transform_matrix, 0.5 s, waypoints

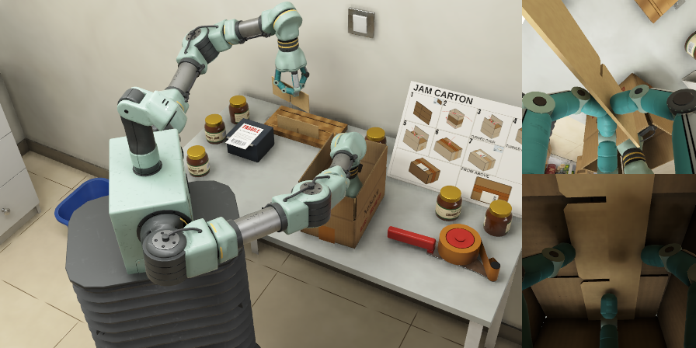R 530 115 21, -7 -8 -99, 37 -93 5, 64, tips 0 -44 146, 35 22 146, -31 18 145. L 457 413 264, 5 -11 -99, 84 54 -2, 0, tips 0 10 132, 5 -5 132, -5 -5 131. Base. Camera 153 -1205 1380, 8 75 -65, 98 -17 -7
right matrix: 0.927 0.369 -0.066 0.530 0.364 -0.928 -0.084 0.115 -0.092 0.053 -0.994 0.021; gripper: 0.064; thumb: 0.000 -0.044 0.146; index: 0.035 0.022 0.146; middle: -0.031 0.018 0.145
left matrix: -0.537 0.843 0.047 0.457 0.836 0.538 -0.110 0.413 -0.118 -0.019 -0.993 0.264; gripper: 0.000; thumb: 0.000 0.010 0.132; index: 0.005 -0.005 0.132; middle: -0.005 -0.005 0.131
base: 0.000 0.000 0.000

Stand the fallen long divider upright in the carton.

right matrix: 0.927 0.368 -0.068 0.530 0.363 -0.928 -0.084 0.115 -0.094 0.054 -0.994 0.020; gripper: 0.055; thumb: 0.000 -0.037 0.145; index: 0.029 0.017 0.145; middle: -0.029 0.017 0.144
left matrix: -0.544 0.837 0.051 0.457 0.830 0.546 -0.110 0.413 -0.120 -0.018 -0.993 0.264; gripper: 0.016; thumb: 0.000 -0.010 0.116; index: -0.017 0.010 0.106; middle: 0.016 0.010 0.106
